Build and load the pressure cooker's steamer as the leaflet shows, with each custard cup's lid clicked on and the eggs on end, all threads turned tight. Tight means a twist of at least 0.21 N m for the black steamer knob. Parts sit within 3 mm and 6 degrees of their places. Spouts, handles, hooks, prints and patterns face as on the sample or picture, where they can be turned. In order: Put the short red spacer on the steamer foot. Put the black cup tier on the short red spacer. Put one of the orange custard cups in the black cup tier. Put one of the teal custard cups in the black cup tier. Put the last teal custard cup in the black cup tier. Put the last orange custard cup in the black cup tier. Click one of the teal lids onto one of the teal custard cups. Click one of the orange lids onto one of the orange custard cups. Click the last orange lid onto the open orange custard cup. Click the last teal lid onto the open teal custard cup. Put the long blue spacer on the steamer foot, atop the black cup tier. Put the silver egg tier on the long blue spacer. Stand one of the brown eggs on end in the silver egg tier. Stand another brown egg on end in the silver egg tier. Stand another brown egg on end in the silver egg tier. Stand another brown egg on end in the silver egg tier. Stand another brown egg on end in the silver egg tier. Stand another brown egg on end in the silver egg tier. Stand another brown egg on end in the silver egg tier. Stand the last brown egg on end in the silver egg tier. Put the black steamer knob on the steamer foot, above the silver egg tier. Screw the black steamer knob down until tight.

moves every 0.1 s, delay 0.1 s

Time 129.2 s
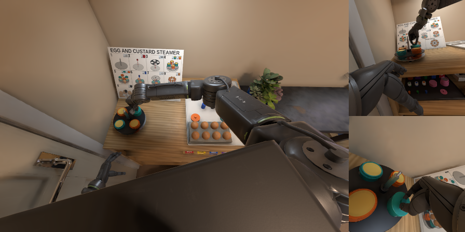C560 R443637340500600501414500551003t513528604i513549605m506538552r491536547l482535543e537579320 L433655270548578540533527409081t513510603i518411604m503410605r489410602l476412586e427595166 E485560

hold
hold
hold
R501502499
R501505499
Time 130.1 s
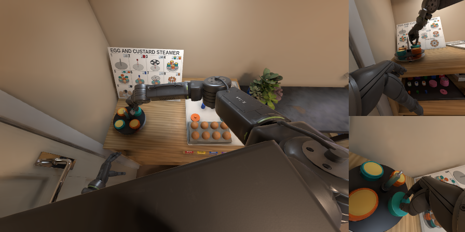C560 R444639340500600501414500551004t513527604i513549605m506538552r491536547l482535543e537580319 L433656270548578540533527409081t513510603i518411604m503410605r489410602l476412586e427595166 E485560

R501499500t500499500i500501500
Rt500498500i500502500
Rt500498500i500502500
R501499499t500495500i500506500m500500501r500499501l500500501
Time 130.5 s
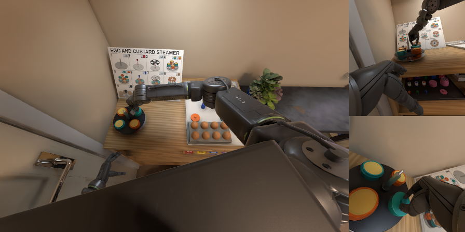C560 R444639340500600501414500551007t513526604i513552605m506538552r491536547l482535543e537580319 L433656270548578540533527409081t513510603i518411604m503410605r489410602l476412586e427595166 E485560

Rt500495500i500506500m500500502r500500503l500499503
Rm500498506r500500504
Rm500499507r501497504l501498504
Rm500499506r500498503l500500502
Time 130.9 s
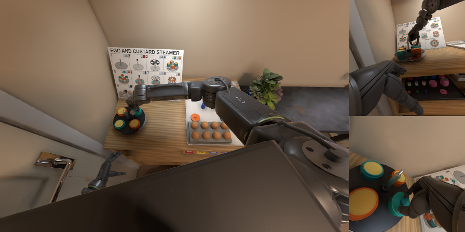C560 R444639340500600501414500551014t512521604i513558605m506537557r491536551l481534546e537580319 L433656270548578540533527409081t513510603i518411604m503410605r489410602l476412586e427595166 E485560

Rm500500504r500499504l500500501
R501498499l500500501
R501490499
R504480499t500499500i499501500l500500501
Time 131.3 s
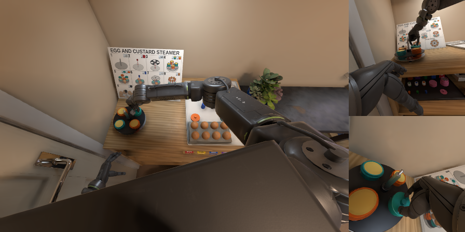C560 R444639340500600501414500551014t512520604i513558605m506536562r492534555l482533548e537579320 L433656270548578540533527409081t513510603i518411604m503410605r489410602l476412586e427595166 E485560

R516472499l501500501
R530470498
R547479497e547488507
R558492496l500500501e556491503
